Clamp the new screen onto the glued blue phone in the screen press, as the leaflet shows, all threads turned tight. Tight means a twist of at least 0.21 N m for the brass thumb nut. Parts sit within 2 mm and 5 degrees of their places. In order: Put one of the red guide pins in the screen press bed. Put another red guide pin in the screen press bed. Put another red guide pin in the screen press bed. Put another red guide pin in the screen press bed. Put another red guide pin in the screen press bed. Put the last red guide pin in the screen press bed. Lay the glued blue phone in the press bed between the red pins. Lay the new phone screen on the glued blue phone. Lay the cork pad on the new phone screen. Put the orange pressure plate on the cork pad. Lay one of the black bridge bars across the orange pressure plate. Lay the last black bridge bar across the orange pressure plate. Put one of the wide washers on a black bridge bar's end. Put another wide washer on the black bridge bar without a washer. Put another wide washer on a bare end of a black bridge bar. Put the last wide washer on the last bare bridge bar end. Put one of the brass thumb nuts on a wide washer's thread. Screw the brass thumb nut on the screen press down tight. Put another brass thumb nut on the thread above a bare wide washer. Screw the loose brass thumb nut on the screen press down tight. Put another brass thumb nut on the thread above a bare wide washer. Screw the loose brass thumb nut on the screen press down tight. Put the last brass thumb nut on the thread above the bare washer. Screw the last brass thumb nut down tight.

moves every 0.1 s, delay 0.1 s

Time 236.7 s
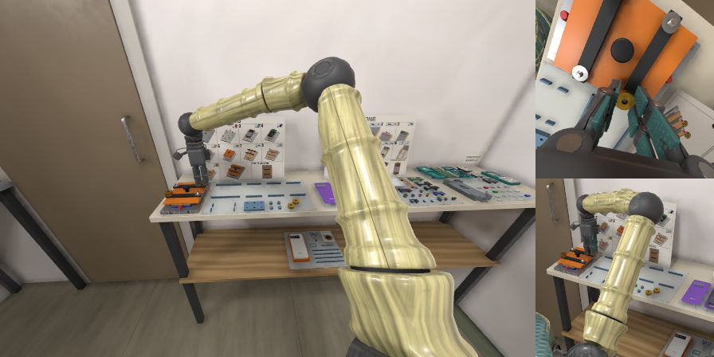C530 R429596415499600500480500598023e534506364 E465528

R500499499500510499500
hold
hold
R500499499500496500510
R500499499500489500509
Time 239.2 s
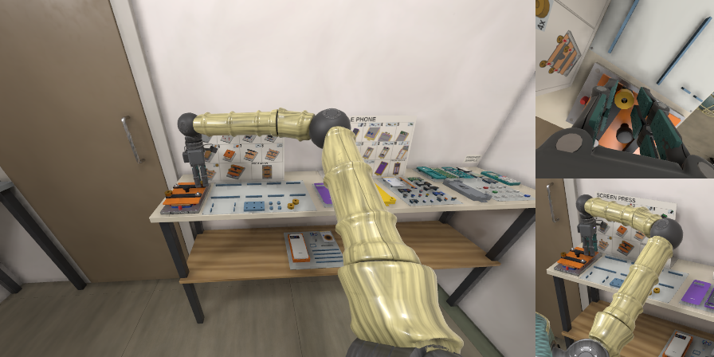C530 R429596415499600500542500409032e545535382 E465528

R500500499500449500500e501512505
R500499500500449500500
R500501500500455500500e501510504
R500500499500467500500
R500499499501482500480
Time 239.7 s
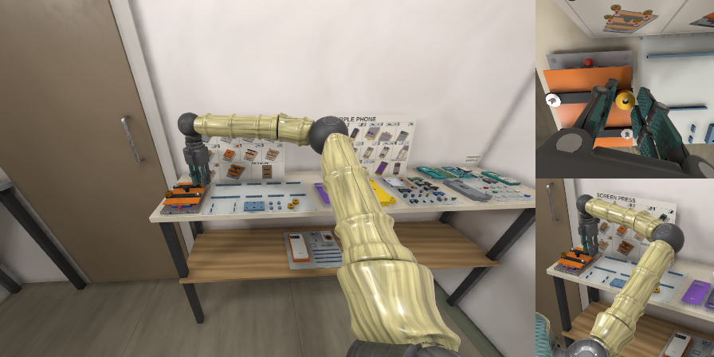C530 R429596415499600500598501479032e545541384 E465528

R500499499501495500500
R499500500500507500500
R499500499499518500500e499500500
R499500499500530500500
R499500499500543500500e499492497
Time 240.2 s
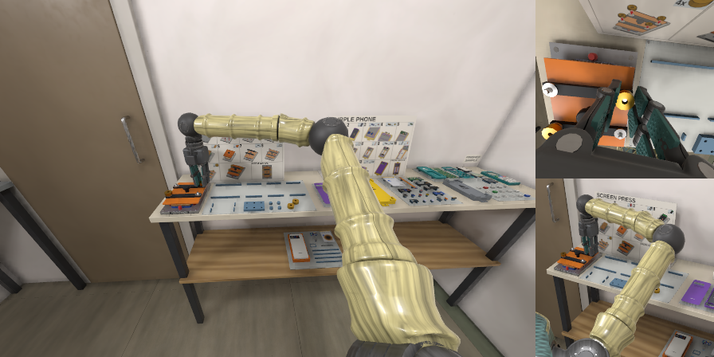C530 R429596415499600500599501483023e546541384 E465528

R499500499500550500500
R499500499500552500500e498490496
R499500499500547500500
R499500499500533500500
R499500499500520500500
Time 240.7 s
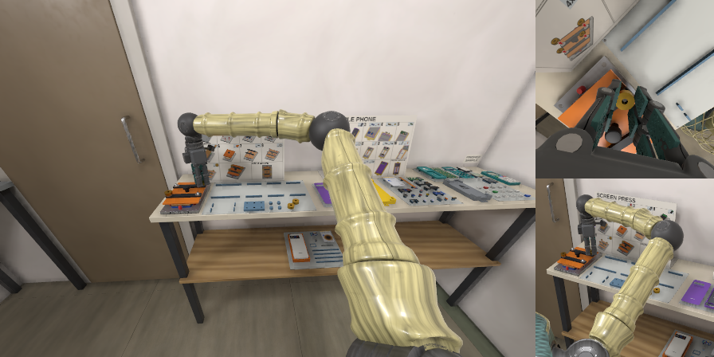C530 R429596415499600500552501415023e545536382 E465528

R499500499500516500500e500500500
R499500499500515500500
R499500499500515500500
R499500499500515500500
R499500499500515500500
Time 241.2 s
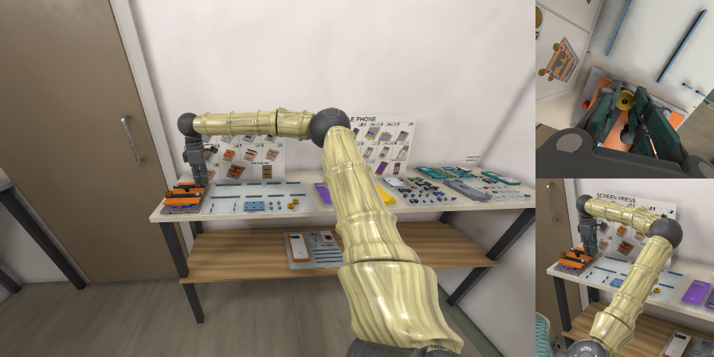C530 R429596415499600500521500402023e544534381 E465528

R499500499500515500500
R499500499500515500500
R499500499500515500500e500499499
R499500499500515500500
R499500499500515500500
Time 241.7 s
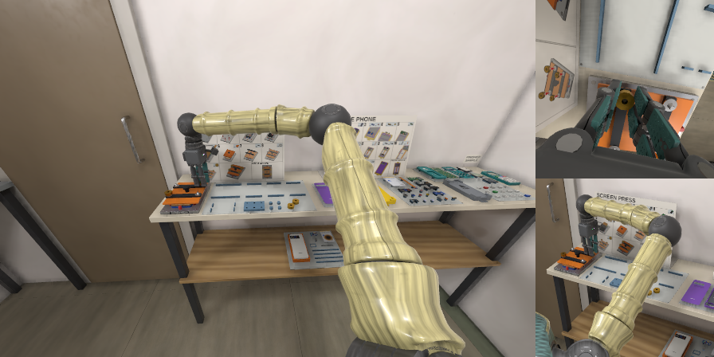C530 R429596415499600500493500400023e544532380 E465528

R499500499500515500500
R499500499500514500500
R500500499500515500500
R500500499500515500500e501499500
R499500499500515500500
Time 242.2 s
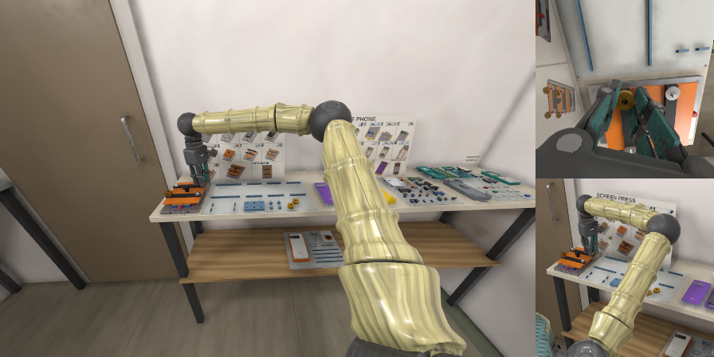C530 R429596415500600500466500406023e543529379 E465528

R499500499500515500500
R499500499500516500500
R499500499500517500500
R500500499500518501500e500497498
R499500499500517501500
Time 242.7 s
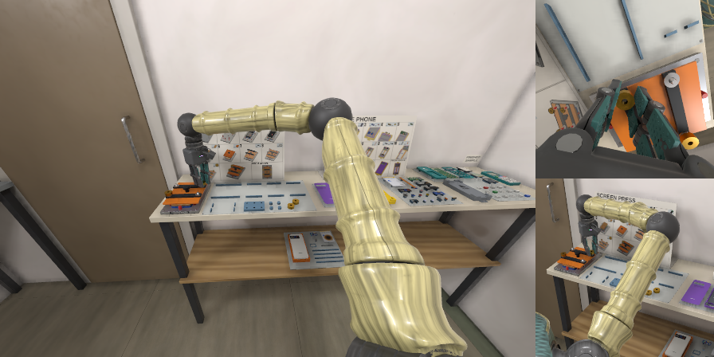C530 R429596415500600500440500420023e543527378 E465528

R499500499500514500500
R499500499500510500500
R499500499500508500500
R499500499500508500500
R499500499500509500500e500501501
